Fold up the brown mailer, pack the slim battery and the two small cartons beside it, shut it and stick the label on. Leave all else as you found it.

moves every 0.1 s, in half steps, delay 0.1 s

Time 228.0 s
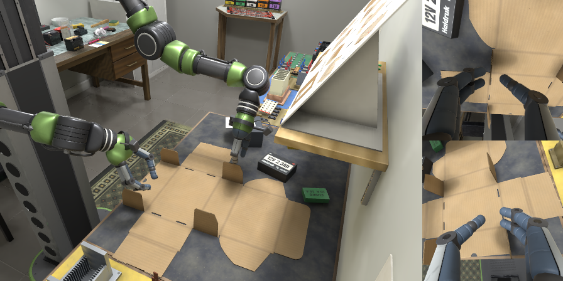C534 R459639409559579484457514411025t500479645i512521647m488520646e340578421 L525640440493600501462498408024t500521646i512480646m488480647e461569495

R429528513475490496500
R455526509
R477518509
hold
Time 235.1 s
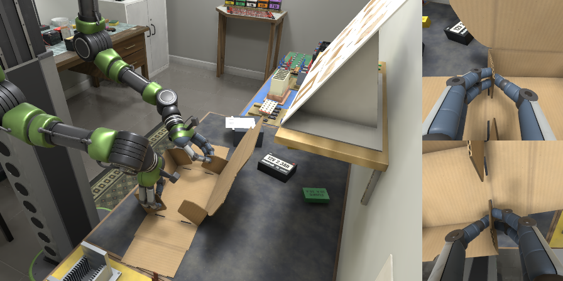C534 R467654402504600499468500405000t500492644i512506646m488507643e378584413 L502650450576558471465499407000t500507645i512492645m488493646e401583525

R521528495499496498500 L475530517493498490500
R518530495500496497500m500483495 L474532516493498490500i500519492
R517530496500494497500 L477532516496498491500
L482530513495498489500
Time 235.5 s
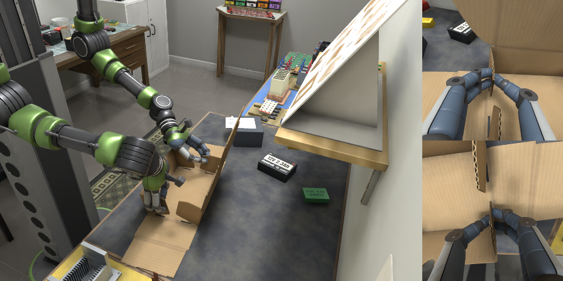C534 R470656401504600499470500405000t500492644i512506646m488506644e382583412 L499653451580551469466497406000t500507645i512492645m488492647e398582526

Ri500481490m500484495 L488526511496498488500
L493524507495500486500
L496522508496500488500
L497520507499500491500i500517493m500518491
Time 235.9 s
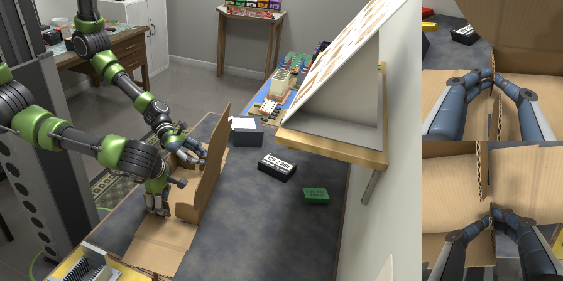C534 R471657401504600499472500404000t500492644i512506647m488506644e384583411 L498654452585543468466497406000t500507645i512493645m488492647e398582527

hold
hold
hold
Ri500480489m500485495
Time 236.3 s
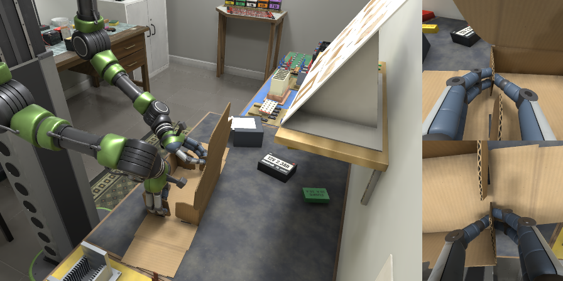C534 R470657401504600499472500404000t500492644i512506647m488506644e384583411 L498654452585542469466499406000t500507645i512492645m488492647e399582527

hold
R506520501
R512528499
R513532498 L496522508
Ri500482491m500483494
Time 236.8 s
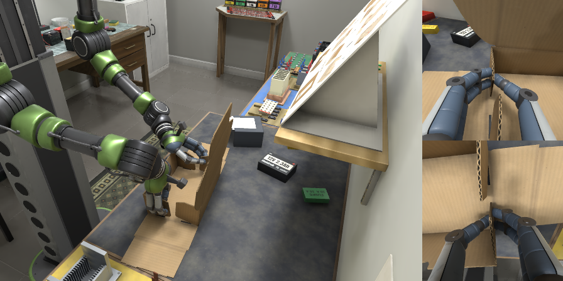C534 R471658401504600499472500404000t500492644i512506647m488506644e385583411 L498654452585542469466499406000t500507645i512492645m488492647e399582526

R509528499
hold
hold
hold
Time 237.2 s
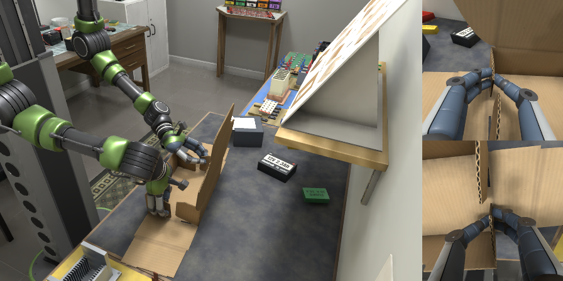C534 R471659401504600499472500404000t500492643i512506647m488506644e386583411 L498654452585542468466498406000t500506645i512492645m488492647e399582526

hold
L491524509499500498500
L489522508500500503500
hold
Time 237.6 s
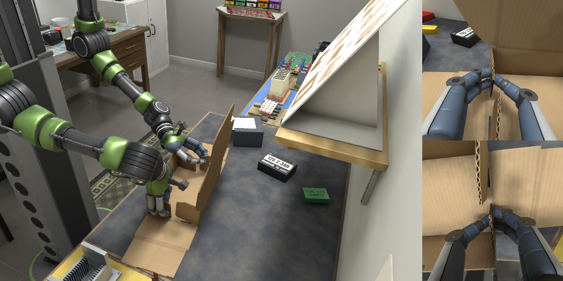C534 R472659401504600499472500404000t500492644i512506647m488506644e386583411 L498654452585542468466498406000t500507645i512492645m488492647e399582526

L499510506
hold
hold
hold
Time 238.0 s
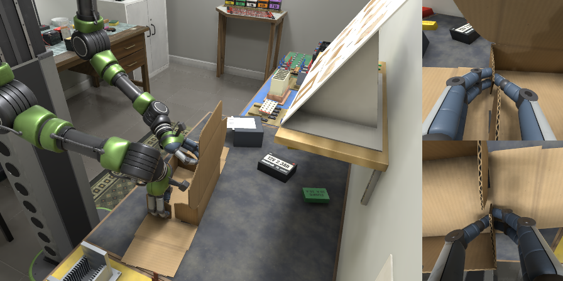C534 R472659401504600499472500404000t500492644i512506647m488506644e386583411 L496655452584543468466498406000t500507645i512493645m488492647e398582527

R503518500
hold
hold
R498512501
R497506502 L501512504
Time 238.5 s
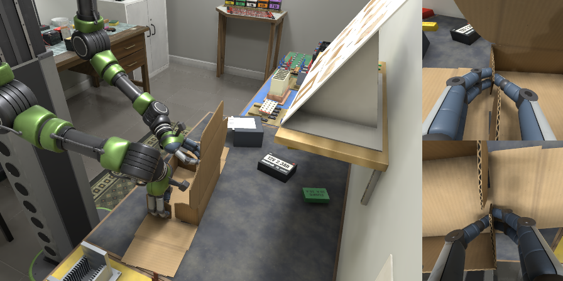C534 R472659401504600499472500404000t500492644i512506647m488506644e386583411 L497655452585543468466498406000t500507645i512492645m488492647e398582527

R495504503 L501516504
L501518504
L502518506
L502518506
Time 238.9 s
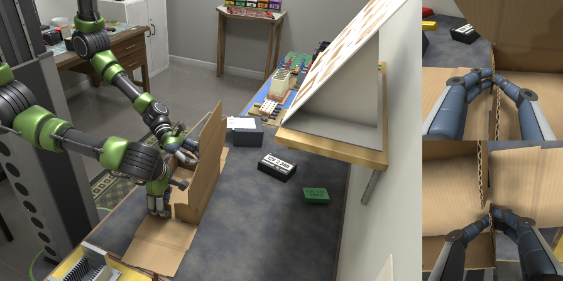C534 R472659401504600499472500404000t500492644i512506647m488506644e385583411 L496656452584543468466497406000t500507645i512493645m488492647e398582527

hold
L503514505
L505510507499498496500
L508508504498498490500
L510508503498498487500
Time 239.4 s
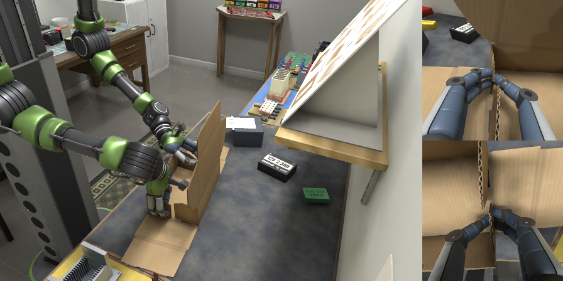C534 R472659401504600499472500404000t500492644i512506647m488506644e385583411 L496656452584543468466497406000t500507645i512493645m488492647e398582527

L508510504
L508512504
hold
hold
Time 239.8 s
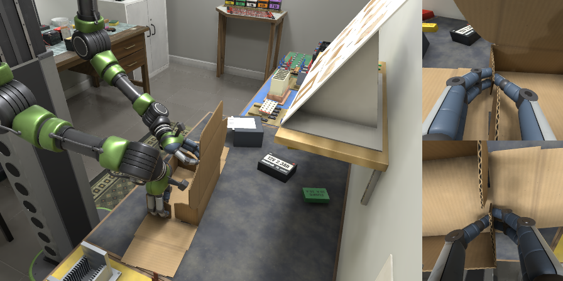C534 R471659401505600499472500404000t500492644i512506647m488506644e385583411 L496655452585541468465498406000t500507645i512492645m488492647e399582527

hold
R497504502 L510500508500496500500
R495502503 L512488511501494504500
L512488511499494498500
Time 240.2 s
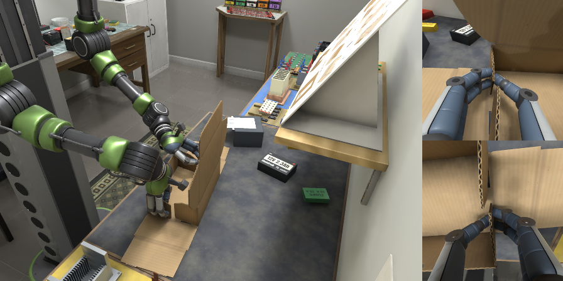C534 R471659401504600499472500404000t500492644i512506647m488506644e385583411 L496655452584543468466498406000t500507645i512493645m488492647e399582527

L511490509496496491500
R498502504 L503500508495498486500
L500506507496500483500
hold
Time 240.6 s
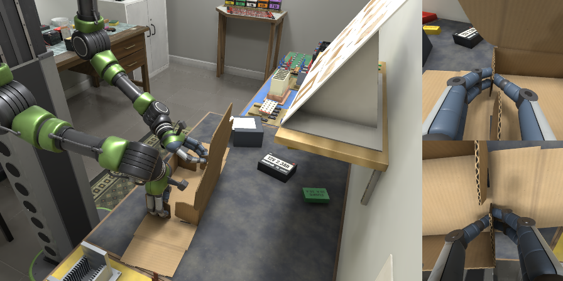C534 R471659401504600499472500404000t500492644i512506647m488506644e385583411 L498654453586539469467498406000t500507645i512493646m488492647e398582527

L503508508498498490500
hold
hold
hold
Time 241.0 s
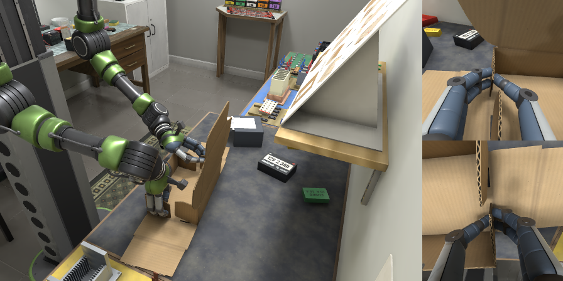C534 R471659401504600499472500404000t500492644i512506647m488506645e385583411 L498653453587537469467499406000t500507645i512493646m488492647e398582527

hold
hold
L503510508497498495500
hold
L503512508498498497500
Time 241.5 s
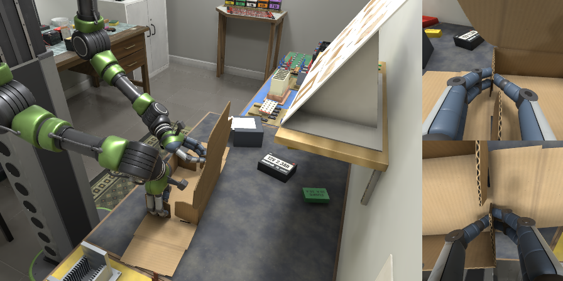C534 R471659401504600499472500404000t500492644i512506647m488506645e385583411 L498653453587538469467499406000t500507645i512493646m488492647e398582527

hold
hold
hold
hold
Rt500515493i500488494m500488495
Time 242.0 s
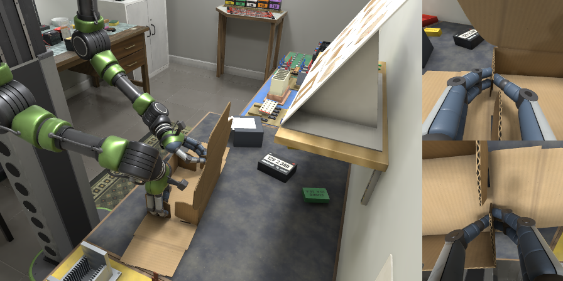C534 R471659401504600499472500404000t500492644i512506647m488506645e385583411 L498654453587539469467499406000t500507645i512493646m488492647e398582527

R500502503t500505498i500496498m500496499
R500498503t500499500i500501500m500501500
R500490503t500498500i500502500m500502500
R500468503t500497500i500503500m500503500
R500444503t500496499i500505499m500504500 L500510507
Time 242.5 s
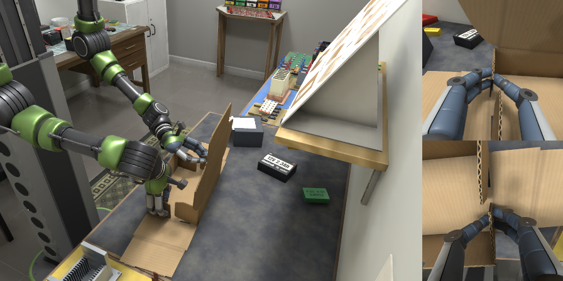C534 R471658401504600499472500404002t500489645i512508648m488508645e384583411 L498654453587539469467499406000t500507645i512493646m488492647e398582527

R501426502t500490500i500512499m500511501
R499422498500502500500t500492500
R500442476502506499500t500494501
R499466450508512497500
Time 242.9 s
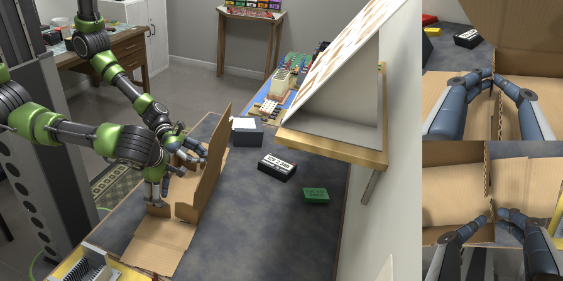C534 R471646401505600499471501404020t500481645i512518646m488517646e382583412 L498654453587538469467499406000t500507645i512493646m488492647e398582527

R497492423514522495500
R498506406520530493500 L500512507
R495518403523534491500
R493524407522538489500
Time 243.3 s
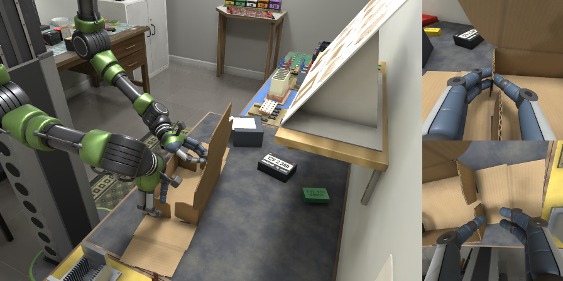C534 R471644389508599506460509409023t500479645i512520647m488519646e383583410 L498654453587538469467499406000t500507645i512493646m488492647e398582527

R492530413522538489500
R491534418519538489500
R491536421519540489500
R489538425519540489500
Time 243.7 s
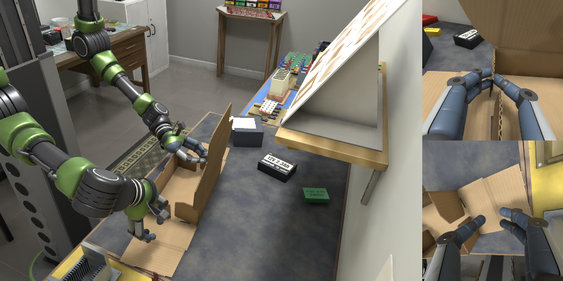C534 R469649375517597516443523421024t500479645i512520647m488519646e384583406 L498654453587538469467499406000t500507645i512493646m488492647e399582527

R487540429519540489500
R485544430518538490500
R485548440511530492500
R487550453508520494500
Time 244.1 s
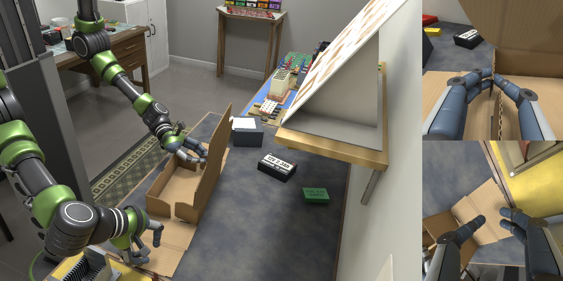C534 R468655363527594522430535438024t500479645i512520647m488519646e384582402 L498654453587538469467499406000t500507645i512493646m488492647e398582527

R492538471
hold
hold
hold
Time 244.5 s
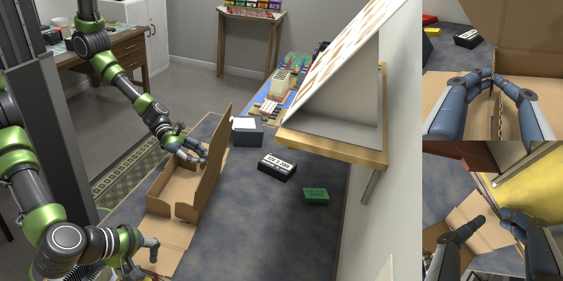C534 R466661358530593523427538443024t500479645i512520647m488519646e386581398 L498654453587538469467499406000t500507645i512493646m488492647e398582527

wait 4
R501500502
hold
hold
L499512508
L496512508
L494512509
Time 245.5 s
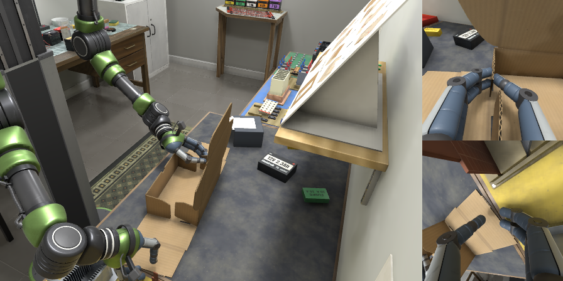C534 R466661358530593523427537443024t500479645i512520647m488519646e386581398 L498654453587538469467499406000t500507645i512493646m488492647e398582527

hold
hold
L497514510
hold
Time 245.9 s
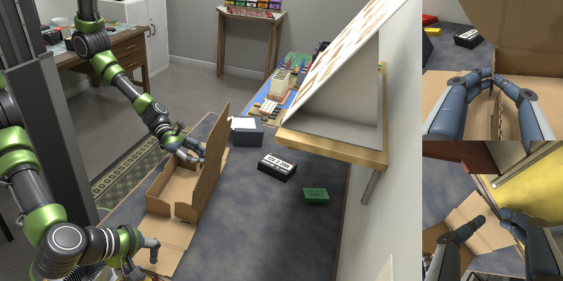C534 R467661358530593523427537443024t500479645i512520647m488519646e386581398 L498654453587538469467499406000t500507645i512493646m488492647e398582527

hold
hold
hold
R501508502
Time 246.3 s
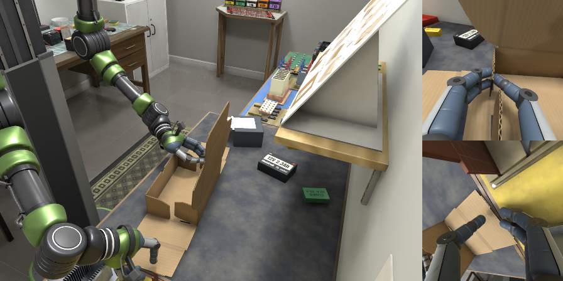C534 R466661358530593523427537443024t500479645i512520647m488519646e386581398 L498654453587538469467499406000t500507645i512493646m488492647e398582527

R503514500
R503516500
hold
R503508508
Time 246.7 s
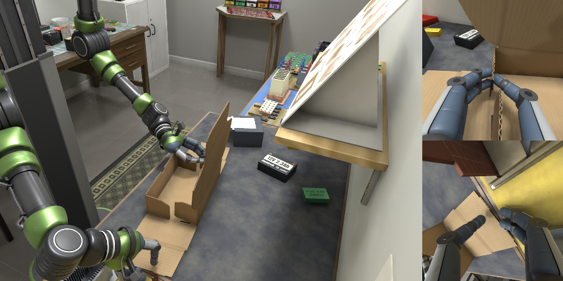C534 R467662357530593523427537443024t500479645i512520647m488519646e387581397 L498654453587538469467499406000t500507645i512493646m488492647e398582527

R503504515
R505502521
R506502525
hold
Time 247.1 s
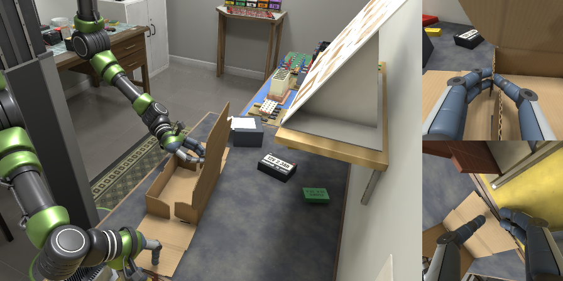C534 R467663359530593523427537443023t500479645i512520646m488519646e387581398 L498654453587538469467499406000t500507645i512493646m488492647e398582527

R503500515
R501490512m500498500
R499474513
R502456516m500495500
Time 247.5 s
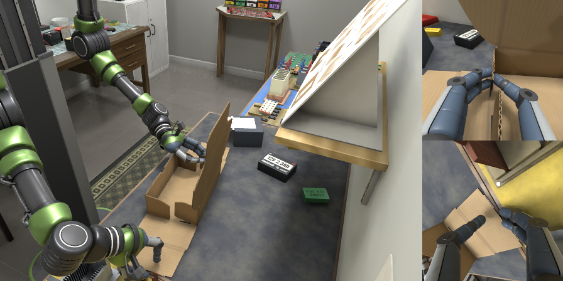C534 R468662360530593522427537443026t500479645i512520646m488524647e386581399 L498654453587538469467499406000t500507645i512493646m488492647e398582527

R502442520m500493499
R505430531500502497500m500492499
R505424535498504494500m500490498
R503442532m500489498
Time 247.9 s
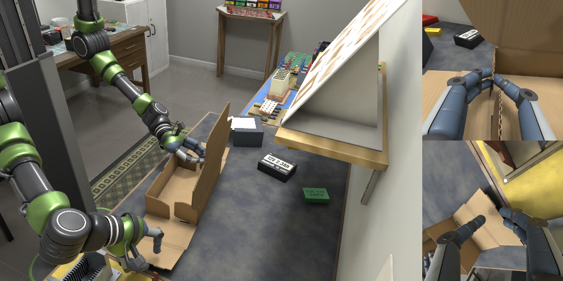C534 R469654361530593522427537443027t500479645i512520646m488526648e383582402 L498654453587538469467499406000t500507645i512493646m488492647e398582527

R502466523m500489497
R502488513m500489497
hold
Rm500492498
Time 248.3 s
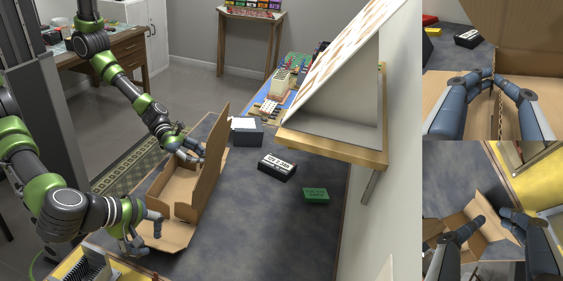C534 R469646365532592520427538444024t500479645i512520646m488520647e380583407 L498654453587538469467499406000t500507645i512493646m488492647e398582527

hold
hold
R503482518497502492500m500494499
R508454536491506484500
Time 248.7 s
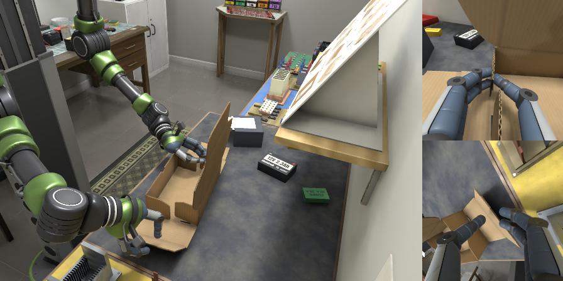C534 R469646365532592520427538444023t500479645i512520646m488518646e380583407 L498654453587538469467499406000t500507645i512493646m488492647e398582527

R511432558490510475500m500495499
R514420576489512471500m500496499
R516422589491514467500m500497499
R517428598493516466500m500498499
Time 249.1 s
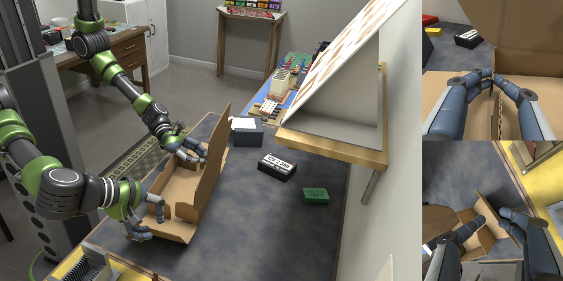C534 R471637371543589514429543445022t500479645i512520646m488517646e372584414 L498654453587538469467499406000t500507645i512493646m488492647e398582527

R522442607493516463500
R525456615495516462500m500499500
R530478609499510464500m500501500
R537502598506500467500
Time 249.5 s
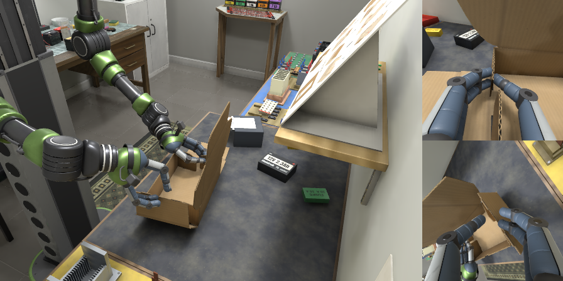C534 R474627387560580506433554448022t500479645i512520646m488516646e358582423 L498654453587538469467499405000t500507645i512493646m488492647e398582527

R543524582509490471500m500502500
R543536568511480478500m500502501
R538540544508474484500m500503501
R533536519501470492500
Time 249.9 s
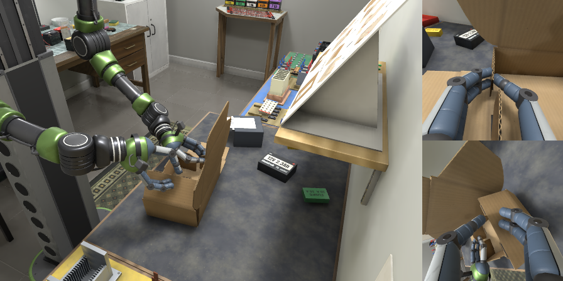C534 R481629402572568512446567448023t500479645i512520646m488518646e357582421 L497654453587538469467499406000t500507645i512493646m488492647e398582527

R527534500492468499500m500503501
R523532491483466507500
R522532487473466514500m500503501
R522530487468468517500t500498500i500502500m500505501
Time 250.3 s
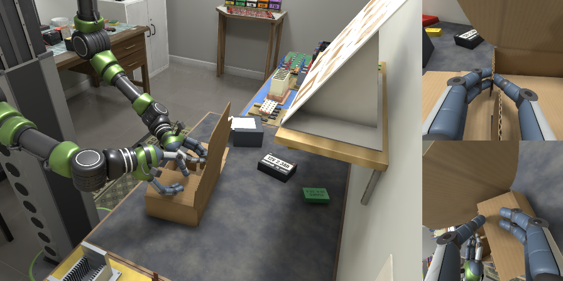C534 R485633403571567521456566439023t500479645i512520646m488518646e364583419 L498654453587538469467499405000t500507645i512493646m488492647e398582527

R518524495463474521500t500489500i500510500m500516501
R512518504459478522500t500481500i500518500m500526501
R506512508458480520500t500478500i500520500m500531499
R503506505459480519500t500480500m500518499
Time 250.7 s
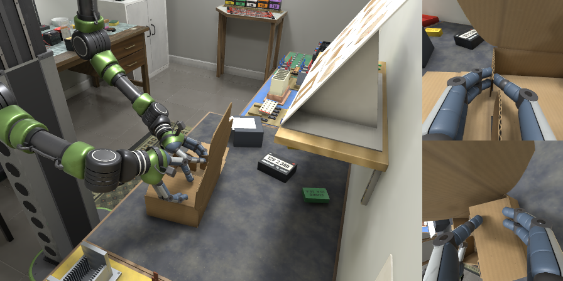C534 R487637401560578518461548421041t500471645i512528647m488530647e372584415 L498654453587538469467499405000t500507645i512493646m488492647e398582527

R504504499464480515500t500485499m500504499
R504502495469480512500t500490499m500496500
R503502493479484508500
R500504493t500498500
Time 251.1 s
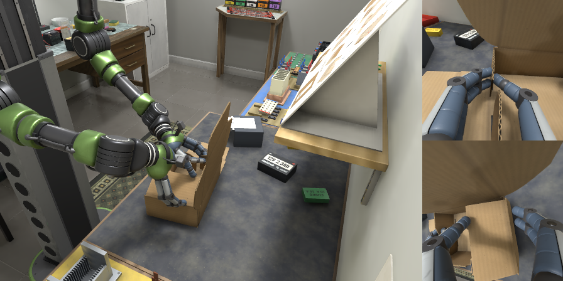C534 R488638400552585507467528410075t500451645i512542646m488545646e375584414 L498654453587538469467499405000t500507645i512493646m488492647e398582527

R498506494498496501500t500501500
R498510494509498499500t500503501
R498512494517500496500t500505501
R497514492523500494500t500506501
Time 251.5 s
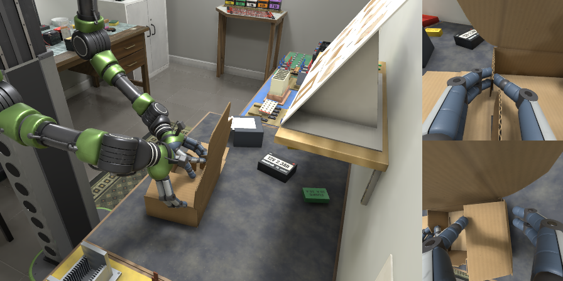C534 R487638399550586507471524407077t500449645i512542646m488543646e376584413 L498654453587538469467499405000t500507645i512493646m488492647e398582527

R497518492527500490500t500507501
R498520494532500490500t500507500
R499522496534500489500t500506500
R499522498535500490500t500502500i500498500m500498500
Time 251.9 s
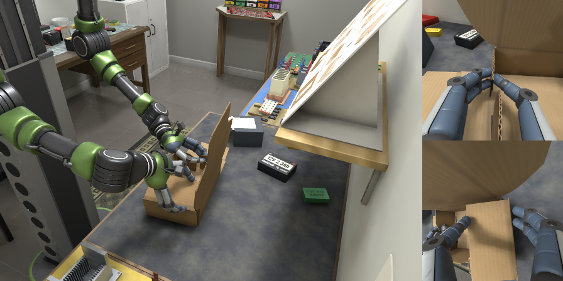C534 R487641398554582519472539412072t500454646i512542646m488543646e378584412 L498654453587538469467499405000t500507645i512493646m488492647e398582527

R502522503527500490500t500507500i500495500m500494500
R504522509517502493500t500517498i500487499m500486499
R505522514500502497500t500528495i500481497m500479498
R507528517485502503500t500530494m500479498
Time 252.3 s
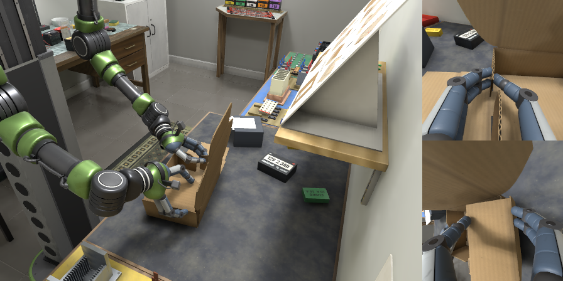C534 R487643398558575532475554419071t500453645i512538646m488543645e381583410 L498654453587538470467499405000t500507645i512492646m488492647e398582527

R505534518475502506500t500530495
R505538518470504506500i500485498m500480499
R504544517469504507500
R503548515469504505500
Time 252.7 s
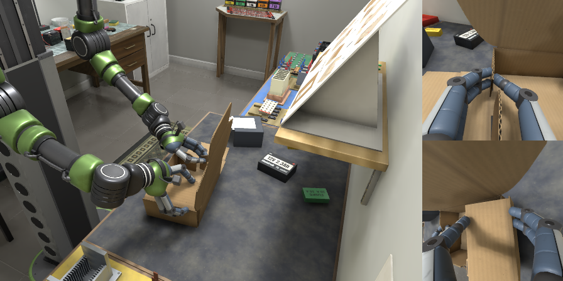C534 R488644399558578522474544414069t500452645i512535645m488541644e379583411 L498654453587538469467499405000t500507645i512492646m488492647e399582527

R504552512471504504500
R504556512472504505500 L497512507
R504558512473504507500 L497508507497500500500
R504558512473504507500 L499500506498500504500
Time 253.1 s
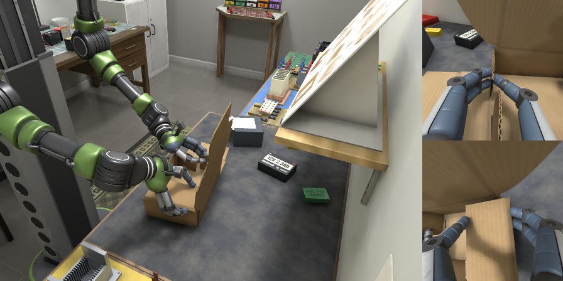C534 R488647399558581505473525407068t500452645i512536644m488538645e375584413 L498654453587538470467499405000t500507645i512492646m488492647e399582526

R504548512469504507500t500526495i500482498m500483498 L502498506499500506500
R501544509465502510500t500527495i500479497m500480497 L502494506
R500542507462502512500t500526494i500481497m500481497
R501546504462502515500
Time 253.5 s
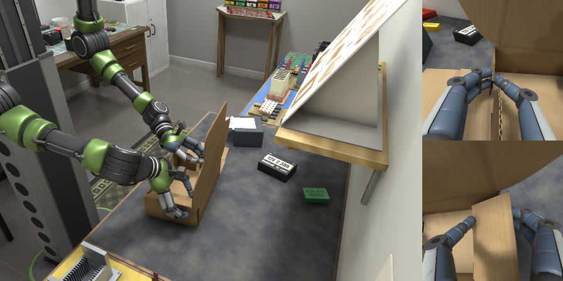C534 R488653400555583489471507405054t500463644i512533645m488533645e374584414 L497654453585542469467498406000t500507645i512493646m488492647e398582527

R505532504464500511500t500517496i500483497m500482497
R501528504466500511500t500507499i500486498m500486498
R500532503466500511500t500506500i500490500m500491500
R500534500468500513500t500502501i500492500m500493500
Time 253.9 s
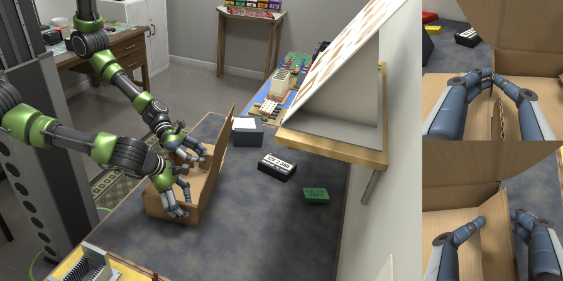C534 R488657400550582472470486406027t500480641i512525644m488524644e375584414 L497653454586541470468498405000t500507645i512493646m488493646e397582527

R500536497472500512500t500499502i500494500m500496500
R499534496476500512500t500498503i500494500m500496500
R499532491482500510500t500506500i500488498m500490498
R498528490486500508500t500517495i500481494m500484495
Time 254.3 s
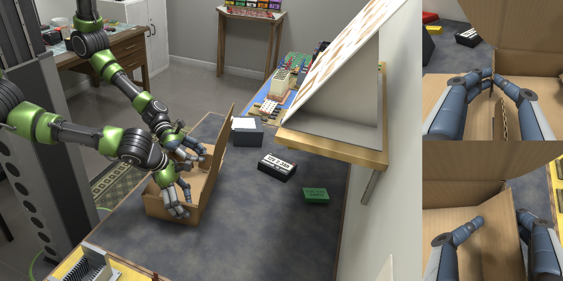C534 R488658400546579461471472409034t500476643i512528646m488526646e376584415 L497653454586541470468498405000t500507645i512493646m488493646e397582527

R496528488487500506500t500514496i500483495m500486496
R496528488487500506500t500513497i500484496m500488497
R497528485t500514497i500484496m500488497
R496528483t500515497i500483496m500487497
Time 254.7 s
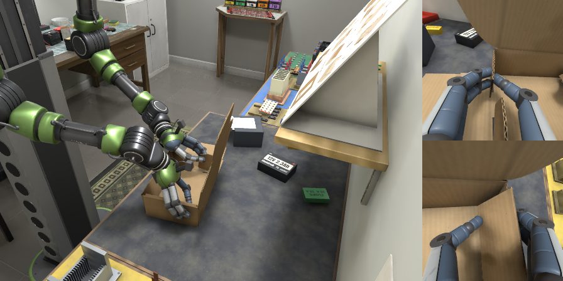C534 R488658400545578457471468410034t500475642i512527646m488524646e377584415 L497653454586541470468498405000t500507645i512493646m488493646e397582527

R495528482t500516496m500487496
R494526485492500506500
R494526485t500518496i500482495m500486496
R493526483
